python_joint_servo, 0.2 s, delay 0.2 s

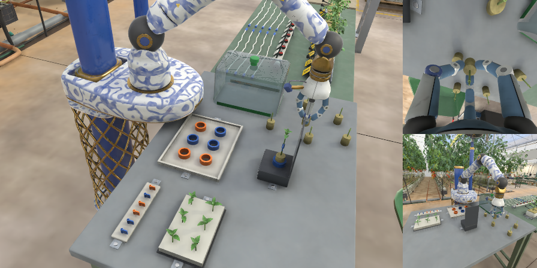R joints -27 47 -22 83 20 53 -91, 588 120 83, 1 0 -100, -1 100 0, 23, tips 0 -20 146, 17 10 146, -16 9 146. Torso joints 589. Base. Camera 631 -802 719, -32 69 -65, 90 44 3
arm.servo_j([-0.472, 0.829, -0.380, 1.457, 0.344, 0.916, -1.584])
arm.gripper.move(0.023)
arm.move_thumb(0.000, -0.020, 0.146)
arm.move_index(0.017, 0.010, 0.146)
arm.move_middle(-0.016, 0.009, 0.146)
torso.move(0.589)
base.move(0.000, 0.000, 0.000)

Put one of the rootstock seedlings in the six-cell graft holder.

arm.servo_j([-0.445, 0.629, -0.416, 1.854, 0.350, 0.733, -1.742])
arm.gripper.move(0.008)
arm.move_thumb(0.000, -0.017, 0.146)
arm.move_index(0.014, 0.008, 0.145)
arm.move_middle(-0.014, 0.008, 0.145)
